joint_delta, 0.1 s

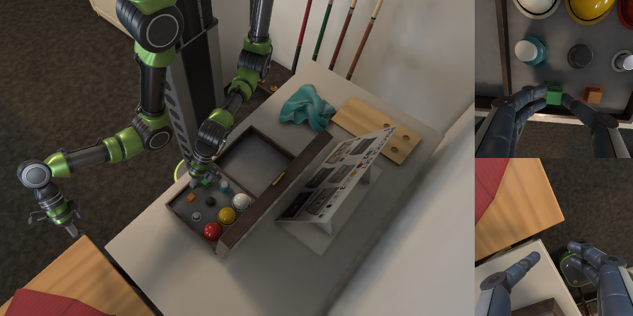R joints 102 9 102 41 -101 110, 62 -671 132, 0 0 -100, -94 34 0, 42, tips 0 -30 145, 12 29 146, -12 29 146. L joints -72 11 88 13 -61 159, 224 -281 63, 0 0 -100, 0 -100 0, 19, tips 0 18 145, 12 -18 146, -12 -18 146. Torso joints 690. Base. Camera 683 -572 1120, -35 36 -86, 74 67 -3

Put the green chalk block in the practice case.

R500500500500500500501t500499500i500500500m500500500 L500498499502504500485t500493498i500505498m500506498 B500500500
